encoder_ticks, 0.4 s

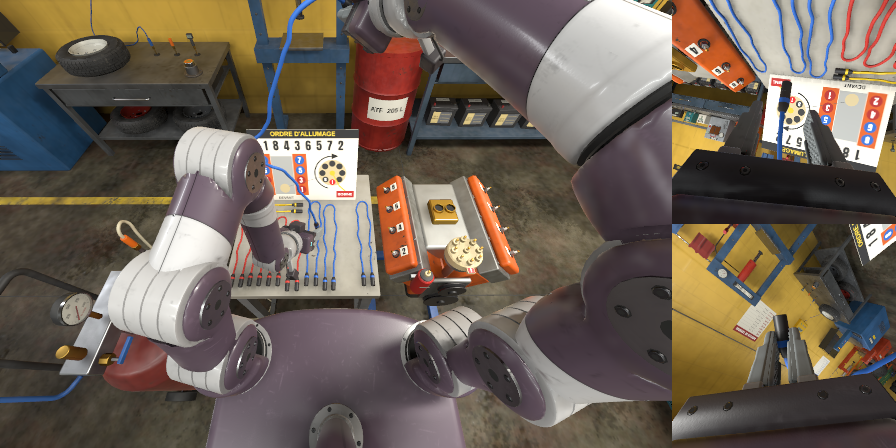R joints -21 -9 0 96 -1 23 -51, 493 -24 1595, 88 33 -34, -47 49 -74, 14. L joints -13 14 46 127 -9 -55 5, 408 80 1087, 69 -29 -66, 31 95 -9, 50. Torso joints 880. Base. Head 0 57. Camera 10 0 1742, 54 0 -84, 0 -100 0
1809,1945,2050,3138,2039,2305,1471,14,1900,2207,2567,3488,1948,1425,2109,50,880,0,0,2048,2049,2699

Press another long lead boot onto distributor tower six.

1809,1945,2050,3138,2042,2305,1470,0,1882,2304,2569,3376,1971,1438,2100,50,880,0,0,2048,2048,2699
